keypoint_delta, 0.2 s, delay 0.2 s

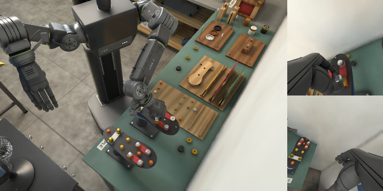R -285 539 361, 0 100 0, 52 0 -85, 81, tips 13 -10 103, 18 89 104, 3 90 105, -11 90 102, -24 88 86. L 71 802 416, 0 100 0, -98 0 18, 7, tips 13 -25 104, 13 -52 106, 6 -37 57, -8 -34 51, -18 -34 45. Base. Camera 1015, 1 83 55, 100 -2 0

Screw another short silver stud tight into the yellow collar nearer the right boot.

R500500500 L502501502506501500492501502t501494498i501507498m500500500r500500500l500500500 B500500500
